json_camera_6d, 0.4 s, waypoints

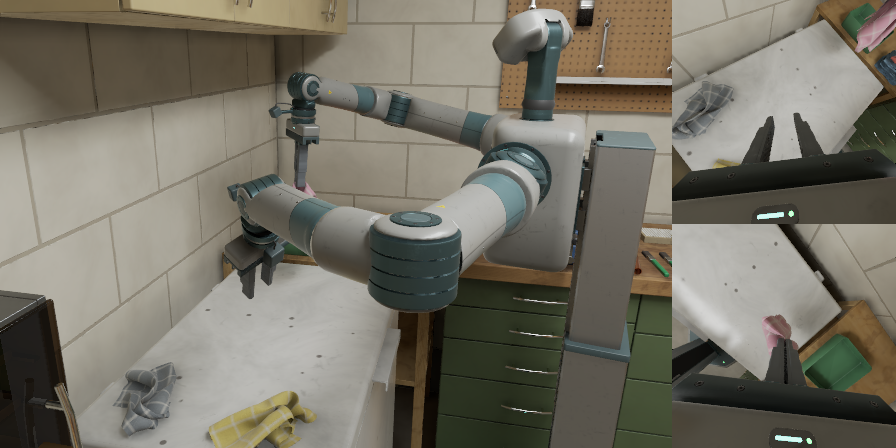R -101 -117 1539, -7 94 33, -42 -33 84, 2. L -154 119 1090, -15 61 78, 69 -50 53, 36. Base. Camera 665, 1 -95 -30
{"right": {"position": [-0.101, -0.117, 1.539], "rotation": [-0.903, 0.082, -0.421, -0.423, -0.329, 0.844], "gripper": 0.002}, "left": {"position": [-0.154, 0.119, 1.090], "rotation": [-0.710, -0.614, 0.345, 0.688, -0.500, 0.526], "gripper": 0.036}, "base": [0.000, 0.000, 0.000]}

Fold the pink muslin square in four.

{"right": {"position": [-0.102, -0.132, 1.512], "rotation": [-0.787, 0.150, -0.598, -0.613, -0.297, 0.732], "gripper": 0.004}, "left": {"position": [-0.152, 0.092, 1.127], "rotation": [-0.544, -0.779, 0.311, 0.827, -0.437, 0.352], "gripper": 0.033}, "base": [0.000, 0.000, 0.000]}
